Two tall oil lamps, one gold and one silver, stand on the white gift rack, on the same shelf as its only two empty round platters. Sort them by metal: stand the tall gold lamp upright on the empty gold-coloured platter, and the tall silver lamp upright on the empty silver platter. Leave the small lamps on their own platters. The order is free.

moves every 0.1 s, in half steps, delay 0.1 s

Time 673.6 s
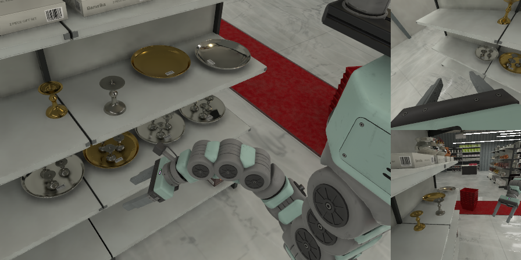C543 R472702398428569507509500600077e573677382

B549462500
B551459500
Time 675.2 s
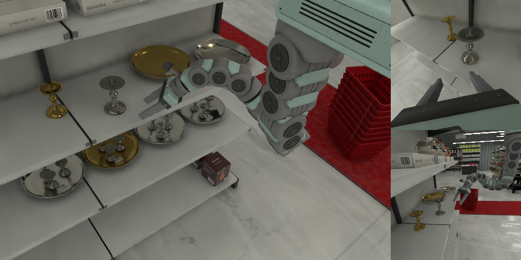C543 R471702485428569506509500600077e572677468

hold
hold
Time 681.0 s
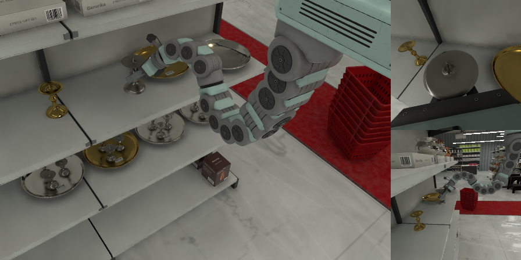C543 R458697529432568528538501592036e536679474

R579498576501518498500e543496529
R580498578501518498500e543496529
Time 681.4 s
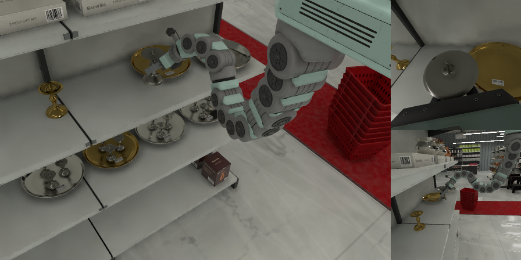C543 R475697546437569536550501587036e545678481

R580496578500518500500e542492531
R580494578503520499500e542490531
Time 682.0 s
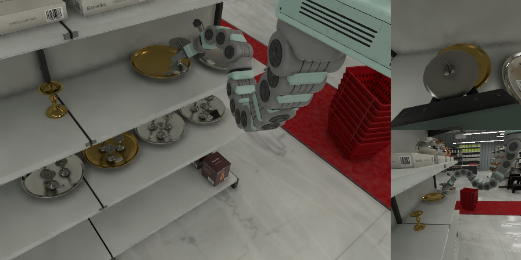C543 R501697571445569548566501575036e558675491

R579498576500518500500
R581496577501518498500e541482535
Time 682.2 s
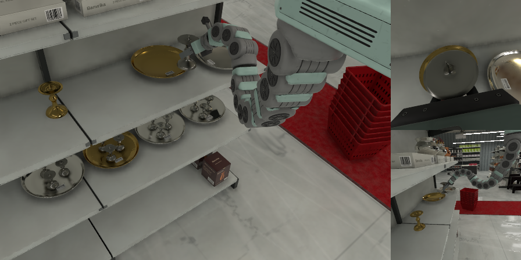C543 R510697579448569551571501571036e561673495

R579496576503518499500e540482534
R581498577501520498500e535480534
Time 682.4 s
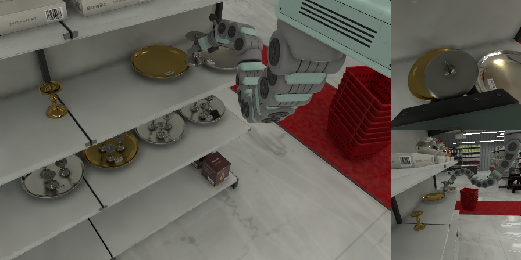C543 R518697587452569554575500566036e566671499

R579496576500520500500
R581494577502518501500
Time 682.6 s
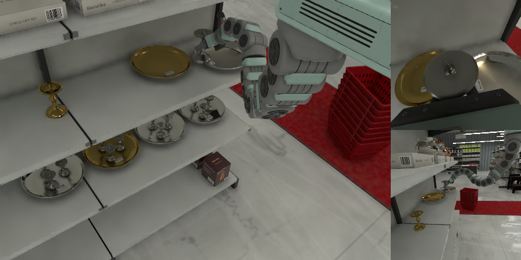C543 R527697595456569557580501560036e569668503

R582498575503518499500
R579496573501518498500
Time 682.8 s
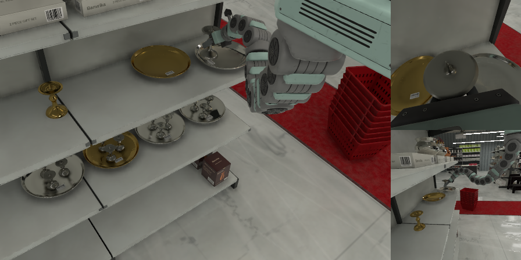C543 R536697603459569560583501555036e573666507

R569498566501516498500
R558504557501514498500
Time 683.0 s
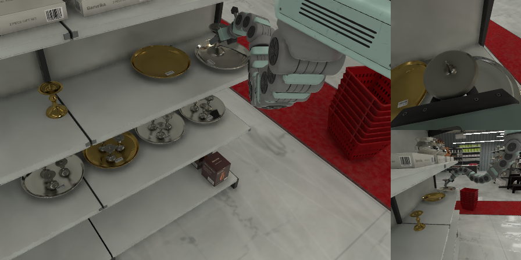C543 R543697610463569562586501550036e575662512

R539520539501510498500
R524538521500506500500
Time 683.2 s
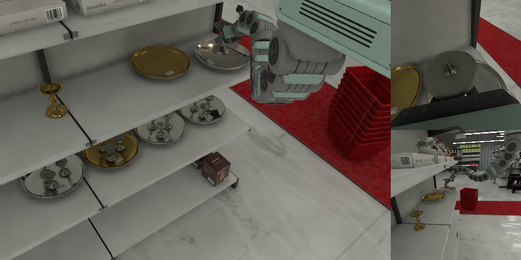C543 R548699615466569564588500547036e576661514

R509548508
R501546503
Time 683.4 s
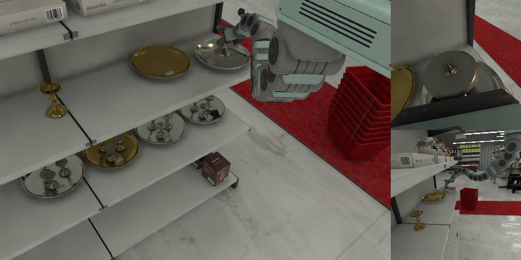C543 R550704616466569564589501546036e576662514

R496534499
R496522499
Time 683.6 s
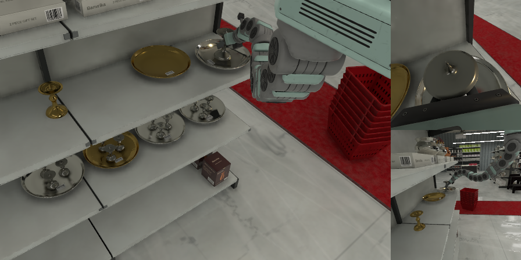C543 R550709616466569564589500546036e576664514

R497508501
hold
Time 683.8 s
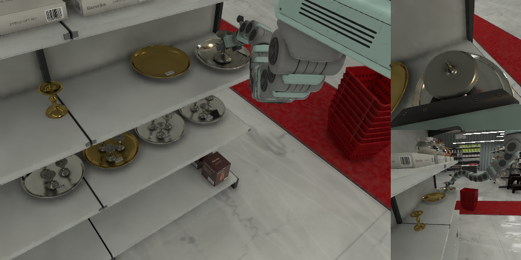C543 R550710616466569564589500546036e576665514

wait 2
R499502502500500500540
R499502502500500500540
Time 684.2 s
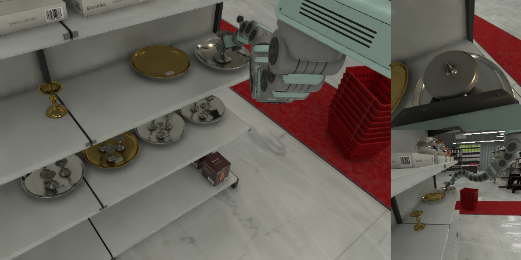C543 R550710616466569564589500546036e576665514

R500502500500500500540
R500502500500500500540
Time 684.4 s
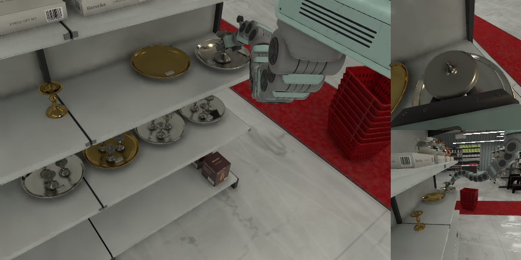C543 R549710617466569564589500546038e576665514

R500500500500500500534
hold
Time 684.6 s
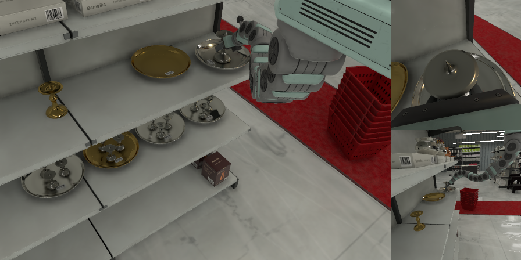C543 R549710617466569564589500546056e576665514

hold
hold
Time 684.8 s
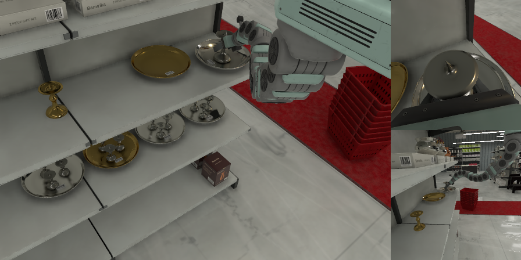C543 R550710616466569564589500546074e576665514

hold
hold
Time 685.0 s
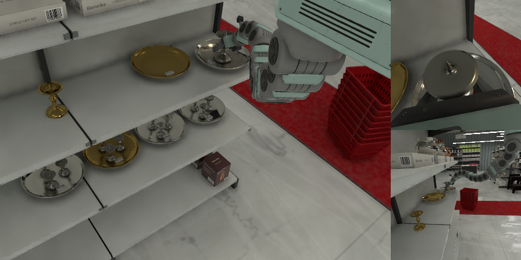C543 R549710616466569564589500546077e576665514

R508496484
R518490464
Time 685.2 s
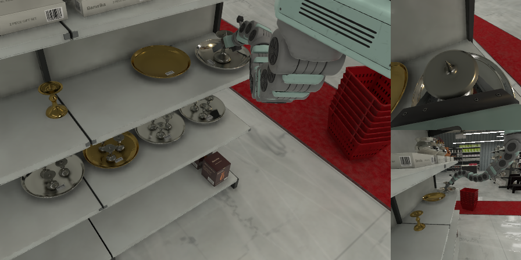C543 R550709615466569565589500546077e576665513

R532486439
R539480422
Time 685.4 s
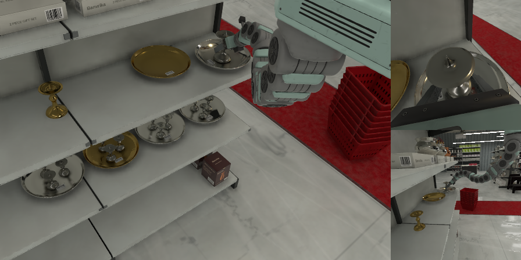C543 R553708609467569564589500546077e579669507

R531478415500498500500
R509484412500494500500
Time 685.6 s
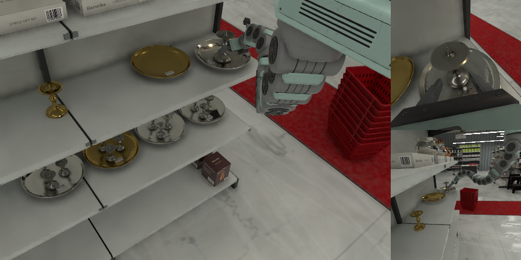C543 R557705600467569565589500546077e584673500

R472490420499488502500
R439494429499484502500
